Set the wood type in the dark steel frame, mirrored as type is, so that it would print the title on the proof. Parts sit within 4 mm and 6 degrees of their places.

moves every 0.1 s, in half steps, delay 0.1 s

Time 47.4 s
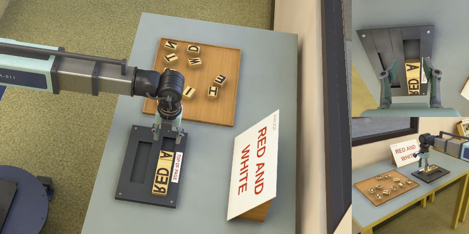C552 R508844506500600500599500483054e483786508

R503498633500508500500
R502500635500508500500
R502500635500508500500
R502500635502508501500
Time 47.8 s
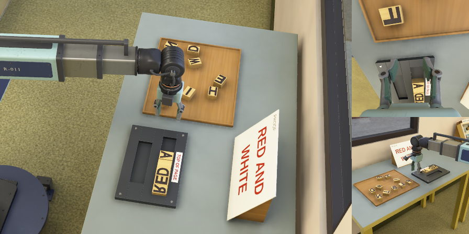C552 R508843526500600499598500479054e483786522

R502500635502508501500
R502500635502508501500
R502500635500508500500
R504500636501508498500
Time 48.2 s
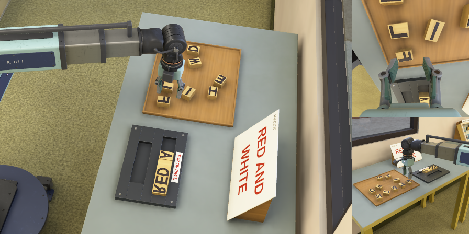C552 R509843552500600499596500473054e485786547

R504500636501508498500
R503500633503508499500
R503500633502508501500
R503500633502508501500
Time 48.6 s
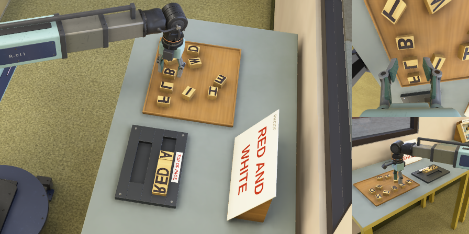C552 R509843575500600500595500469054e486786566

R502504635
R503506633500506500500
R503510626500508500500
R502512611502508501500
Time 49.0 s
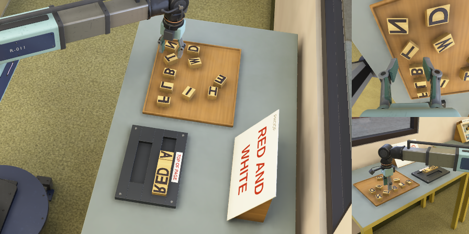C552 R510844595500600499594500465054e487786582

R501512587502508501500
R502512562
R501508536501504498500
hold
